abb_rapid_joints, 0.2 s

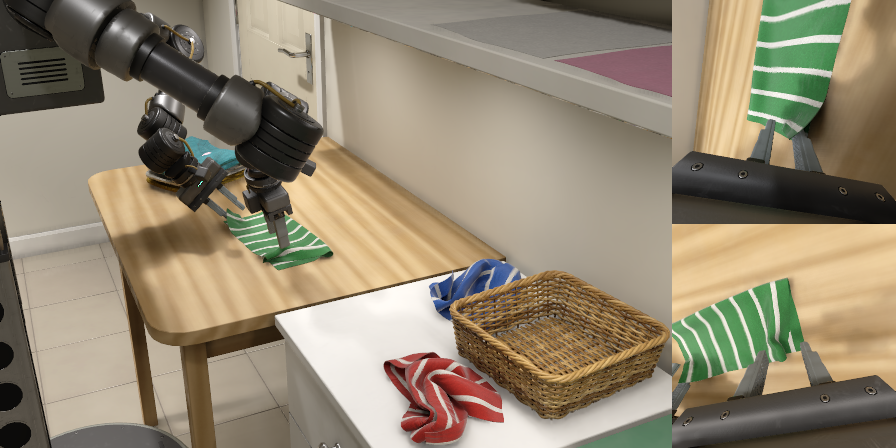R joints 52 35 -82 113 -72 -42 -24, 421 -169 66, 21 16 -96, 2 -99 -16, 45. L joints 58 15 -134 110 21 -82 24, 404 66 29, 66 -12 -74, -75 -5 -66, 25. Torso joints 864. Camera -36 -1467 691, 37 83 -40, 91 -42 -2
T_ROB_R: MoveAbsJ [52.3,35.0,-82.2,113.1,-72.3,-42.2,-24.4], vmax, fine, tool0;
T_ROB_R: g_MoveTo 45.1;
T_ROB_L: MoveAbsJ [58.2,15.1,-133.8,110.1,20.6,-82.1,24.1], vmax, fine, tool0;
T_ROB_L: g_MoveTo 24.9;
Set_torso [863.7];

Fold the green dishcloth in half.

T_ROB_L: MoveAbsJ [51.3,25.7,-118.4,115.3,12.0,-74.6,17.6], vmax, fine, tool0;
